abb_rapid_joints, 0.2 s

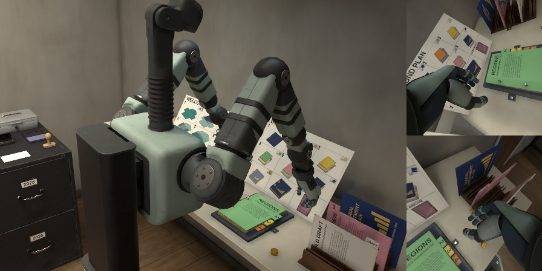R joints 144 -8 4 118 3 -8 93, 498 -154 173, 22 54 -81, 24 -84 -49, 18, tips 13 24 104, 18 54 105, 3 55 105, -10 56 102. L joints 139 2 -8 113 -29 -2 -33, 494 153 166, -11 -4 -99, -80 59 6, 35, tips 13 -16 104, 18 -63 105, 3 -64 105, -10 -64 102. Torso joints 737. Base. Camera -439 -806 843, 57 72 -39, 79 -61 3
T_ROB_R: MoveAbsJ [144.4,-8.2,4.0,117.6,2.7,-7.8,93.5], vmax, fine, tool0;
T_ROB_R: g_MoveTo 18.5;
T_ROB_R: Set_thumb [12.7,23.5,104.2];
T_ROB_R: Set_index [18.2,54.4,105.5];
T_ROB_R: Set_middle [3.1,54.8,105.2];
T_ROB_R: Set_ring [-10.2,55.6,101.9];
T_ROB_L: MoveAbsJ [138.7,2.1,-7.6,112.6,-28.7,-2.4,-33.4], vmax, fine, tool0;
T_ROB_L: g_MoveTo 35.0;
T_ROB_L: Set_thumb [12.8,-15.6,104.3];
T_ROB_L: Set_index [17.6,-62.7,105.4];
T_ROB_L: Set_middle [3.5,-63.5,105.1];
T_ROB_L: Set_ring [-10.4,-64.0,102.2];
Set_torso [737.4];
Set_base [0.0,0.0,0.0];

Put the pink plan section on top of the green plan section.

T_ROB_R: MoveAbsJ [146.2,-4.2,-2.2,120.2,-2.1,0.4,74.8], vmax, fine, tool0;
T_ROB_R: g_MoveTo 18.3;
T_ROB_R: Set_thumb [12.7,23.6,104.2];
T_ROB_R: Set_index [18.2,54.5,105.4];
T_ROB_R: Set_middle [2.8,55.4,105.0];
T_ROB_R: Set_ring [-10.2,55.7,101.6];
T_ROB_L: g_MoveTo 35.4;
T_ROB_L: Set_thumb [12.8,-15.7,104.3];
T_ROB_L: Set_index [17.6,-62.9,105.5];
T_ROB_L: Set_middle [3.5,-64.4,105.3];
T_ROB_L: Set_ring [-10.4,-63.8,102.2];
